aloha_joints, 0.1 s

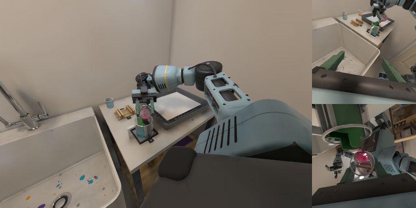R joints -29 116 48 84 -10 109 68, 408 -343 150, -60 74 -31, -78 -63 0, 49. L joints 76 30 -17 126 -90 86 -11, 448 86 165, 14 -86 -50, -99 -17 1, 110. Torso joints 332. Base. Head -58 32. Camera 186 -76 405, 46 -72 -52, -84 -54 0
[1.332, 0.523, -0.304, 2.191, -1.574, 1.508, -0.196, 1.00, -0.502, 2.032, 0.843, 1.460, -0.180, 1.897, 1.195, 0.44, 0.332, 0.000, 0.000, 0.000, -1.005, 0.552]

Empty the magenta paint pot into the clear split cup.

[1.331, 0.523, -0.304, 2.191, -1.573, 1.508, -0.196, 1.00, -0.523, 2.040, 0.841, 1.439, -0.147, 1.915, 1.183, 0.42, 0.332, 0.000, 0.000, 0.000, -1.003, 0.553]
